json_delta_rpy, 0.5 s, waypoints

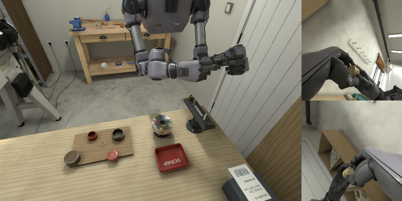R 588 -12 349, 0 100 0, 92 0 40, 21, tips 16 29 124, 22 66 125, 5 65 124, -12 43 56, -28 40 51. L 587 14 349, -2 -100 0, -80 2 -60, 37, tips 15 -21 124, 23 -72 125, 5 -73 125, -11 -40 66, -27 -37 60. Base. Camera 1016 -390 600, -73 22 -65, 28 96 2

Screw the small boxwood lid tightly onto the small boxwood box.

{"right": {"position": {"x": 2.1, "y": -0.7, "z": -0.9}, "rotation": {"roll": -0.2, "pitch": -52.0, "yaw": 0.3}, "grip": 0.07, "thumb": {"thumb_x": 3.1, "thumb_y": 28.0, "thumb_z": -10.9}, "index": {"index_x": -1.0, "index_y": -16.7, "index_z": -5.7}, "middle": {"middle_x": 0.0, "middle_y": -10.9, "middle_z": -4.4}, "ring": {"ring_x": 0.1, "ring_y": 0.1, "ring_z": 0.0}, "little": {"little_x": 0.2, "little_y": 0.1, "little_z": 0.0}}, "left": {"position": {"x": 2.2, "y": 1.0, "z": 3.2}, "rotation": {"roll": 1.3, "pitch": 52.2, "yaw": 1.5}, "thumb": {"thumb_x": 0.1, "thumb_y": 0.5, "thumb_z": 0.0}, "index": {"index_x": 0.0, "index_y": -0.6, "index_z": 0.4}, "middle": {"middle_x": 0.0, "middle_y": 0.3, "middle_z": -0.1}, "ring": {"ring_x": 0.0, "ring_y": 0.0, "ring_z": 0.1}, "little": {"little_x": 0.0, "little_y": 0.0, "little_z": 0.1}}, "base": {"forward": 0.1, "left": -0.2, "turn_left": 0.0}}
